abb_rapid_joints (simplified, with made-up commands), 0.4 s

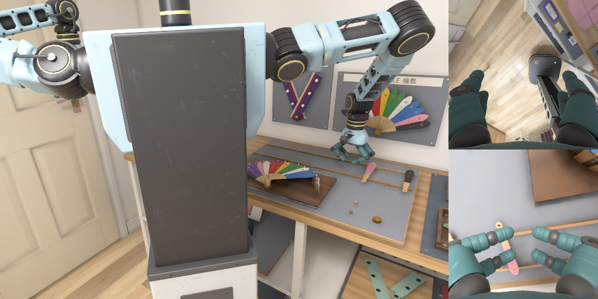R joints 37 106 -84 101 98 -43 -42, 249 -559 857, 0 1 -100, 83 56 0, 21, tips 19 -19 109, 19 19 109, -19 19 109, -19 -19 109. L joints 147 76 -125 123 -69 101 -45, 362 306 1165, 0 0 -100, 0 -100 0, 112, tips 19 66 131, 19 -66 131, -19 -66 131, -19 66 131. Torso joints 767. Base. Camera -574 8 1322, 91 -13 -40, -16 -99 -5
T_ROB_R: MoveAbsJ [36.6,106.3,-83.6,101.3,97.6,-43.2,-41.8], v10, fine, tool0;
T_ROB_R: g_MoveTo 21.2;
T_ROB_R: Set_thumb [18.5,-18.8,109.1];
T_ROB_R: Set_index [18.6,18.6,109.1];
T_ROB_R: Set_middle [-18.6,18.6,108.5];
T_ROB_R: Set_ring [-18.6,-18.6,109.0];
T_ROB_L: MoveAbsJ [146.7,76.4,-125.0,123.1,-68.7,100.7,-45.2], v10, fine, tool0;
T_ROB_L: g_MoveTo 111.7;
T_ROB_L: Set_thumb [18.6,66.1,131.0];
T_ROB_L: Set_index [18.6,-66.1,131.0];
T_ROB_L: Set_middle [-18.6,-66.1,131.0];
T_ROB_L: Set_ring [-18.6,66.1,131.0];
Set_torso [767.4];
Set_base [0.0,0.0,0.0];

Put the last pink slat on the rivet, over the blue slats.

T_ROB_R: MoveAbsJ [36.8,94.3,-88.0,75.4,111.7,-42.5,-71.9], v300, fine, tool0;
T_ROB_R: g_MoveTo 21.1;
T_ROB_R: Set_thumb [18.5,-18.9,109.0];
T_ROB_R: Set_index [18.6,18.4,109.0];
T_ROB_R: Set_middle [-18.6,18.9,108.5];
T_ROB_R: Set_ring [-18.6,-17.9,108.8];
Set_base [0.0,0.1,0.0];
